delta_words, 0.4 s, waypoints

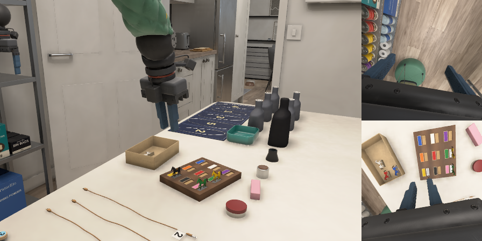R -26 239 745, 13 98 15, 77 -1 -64, 24. L -690 183 1252, 0 100 0, 94 0 -34, 110. Camera 393, 0 29 96, 100 -1 0

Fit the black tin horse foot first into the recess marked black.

R right 22 down 72 near 13 tipaway 3 cw 5 tipright 2 L tipaway 0
